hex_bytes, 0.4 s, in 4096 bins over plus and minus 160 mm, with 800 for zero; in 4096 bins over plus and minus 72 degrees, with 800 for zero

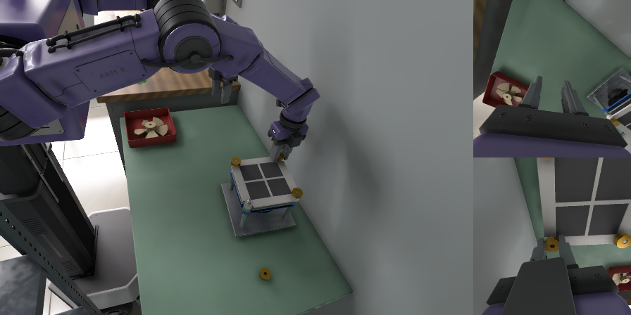R 199 544 553, -1 100 0, -92 0 -39, 27. L 8 502 774, 0 100 0, 67 0 -75, 40. Base. Camera 696, 9 71 69, 99 -13 0

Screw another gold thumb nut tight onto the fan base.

7FA7FE805801804842936800800800800800800934800800800
